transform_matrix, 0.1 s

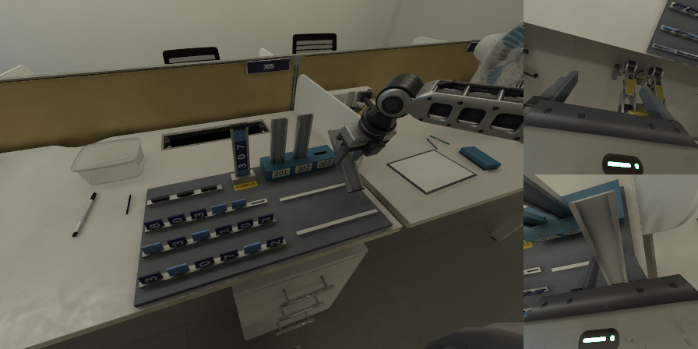R 477 -381 114, 35 0 -94, 0 -100 0, 44. L 280 320 303, 0 0 -100, 0 -100 0, 110. Base. Head -18 42. Camera 120 -26 460, 71 -23 -67, -31 -95 0
right matrix: 0.936 -0.002 0.353 0.477 -0.001 -1.000 -0.001 -0.381 0.353 0.001 -0.936 0.114; gripper: 0.044
left matrix: 1.000 0.000 0.000 0.280 0.000 -1.000 0.000 0.320 0.000 0.000 -1.000 0.303; gripper: 0.110
base: 0.000 0.000 0.000
head: -0.313 0.734

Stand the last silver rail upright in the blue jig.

right matrix: 0.860 -0.002 0.510 0.494 -0.001 -1.000 -0.003 -0.379 0.510 0.002 -0.860 0.123; gripper: 0.034
left matrix: 1.000 0.000 0.000 0.279 0.000 -1.000 0.000 0.320 0.000 0.000 -1.000 0.303
